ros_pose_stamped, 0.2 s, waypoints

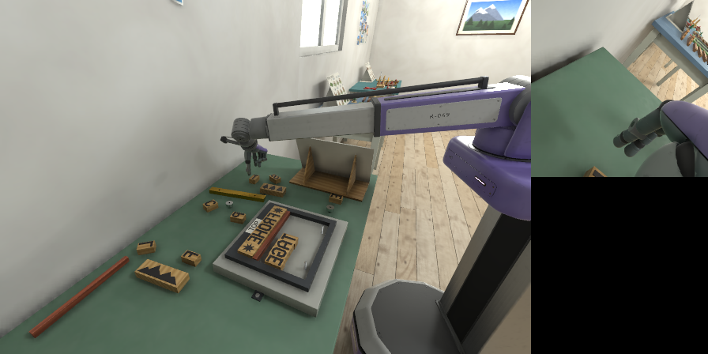R 800 -189 65, 0 0 -100, -25 -97 0, 67, tips 15 7 122, 23 88 123, 6 88 123, -8 31 78, -18 32 70. Base. Camera 608 738 536, 13 -87 -48, -99 -15 -1
pose: {position: {x: 0.7997, y: -0.1893, z: 0.0647}, orientation: {x: 0.992, y: -0.126, z: -0.001, w: 0.000}}
gripper: {position: 0.0669}
thumb: {thumb_x: 0.0149, thumb_y: 0.0066, thumb_z: 0.1221}
index: {index_x: 0.0234, index_y: 0.0885, index_z: 0.1229}
middle: {middle_x: 0.0062, middle_y: 0.0885, middle_z: 0.1232}
ring: {ring_x: -0.0084, ring_y: 0.0314, ring_z: 0.0784}
little: {little_x: -0.0181, little_y: 0.0321, little_z: 0.0703}
base: {forward: 0.0000, left: 0.0000, turn_left: 0.000}

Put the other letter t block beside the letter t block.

pose: {position: {x: 0.7964, y: -0.1897, z: 0.0316}, orientation: {x: 0.993, y: -0.122, z: 0.000, w: 0.003}}
gripper: {position: 0.0544}
thumb: {thumb_x: 0.0148, thumb_y: 0.0100, thumb_z: 0.1221}
index: {index_x: 0.0234, index_y: 0.0809, index_z: 0.1230}
middle: {middle_x: 0.0062, middle_y: 0.0798, middle_z: 0.1233}
ring: {ring_x: -0.0084, ring_y: 0.0313, ring_z: 0.0780}
little: {little_x: -0.0179, little_y: 0.0318, little_z: 0.0698}
base: {forward: -0.0004, left: -0.0001, turn_left: 0.000}
